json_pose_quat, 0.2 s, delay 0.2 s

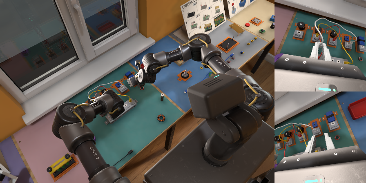R 657 -175 139, 62 2 -78, -11 -99 -11, 30. L 643 52 134, 72 0 -70, 0 -100 0, 13. Base. Camera 32 243 1130, 46 -33 -83, -64 -77 -5
{"right": {"position": [0.657, -0.175, 0.139], "rotation": [0.035, -0.941, 0.073, -0.329], "gripper": 0.030}, "left": {"position": [0.643, 0.052, 0.134], "rotation": [0.001, -0.921, -0.001, -0.390], "gripper": 0.013}, "base": [0.000, 0.000, 0.000]}

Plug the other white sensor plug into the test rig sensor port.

{"right": {"position": [0.594, -0.242, 0.174], "rotation": [0.079, -0.950, 0.190, -0.236]}, "left": {"position": [0.633, 0.039, 0.133], "gripper": 0.000}}
